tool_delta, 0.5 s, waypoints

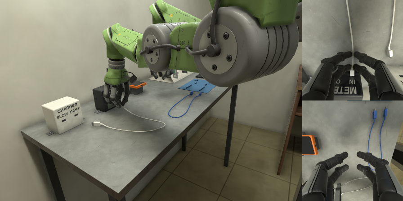R 36 222 821, -1 100 0, 82 0 -57, 20, tips 18 -18 146, 18 18 147, -18 18 146, -18 -18 146. L -151 296 711, -12 99 9, -59 0 -81, 2, tips 18 10 146, 18 -9 145, -18 -10 145, -18 9 146. Base. Camera 343, -2 38 92, 100 5 0

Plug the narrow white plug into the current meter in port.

R500501500500500500499i500500500r500500500 L488500500501500500503t500501501i500498501m500499501r500502501 B500500500
